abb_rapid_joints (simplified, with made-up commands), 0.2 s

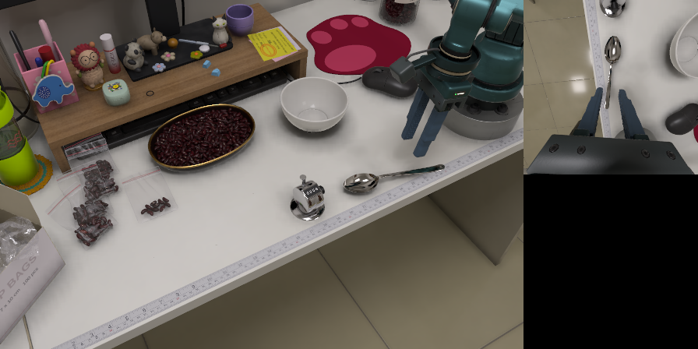R joints -31 3 131 -7 40 -133, 216 59 85, 12 -2 -99, -19 -98 0, 30. Camera 695 451 670, -30 -58 -76, -88 47 -2
MoveAbsJ [-30.6,3.4,131.1,-7.4,40.4,-133.1], v10, fine, tool0;
g_MoveTo 29.7;

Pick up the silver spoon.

MoveAbsJ [-31.3,7.2,130.6,-3.8,39.7,-133.4], v100, fine, tool0;
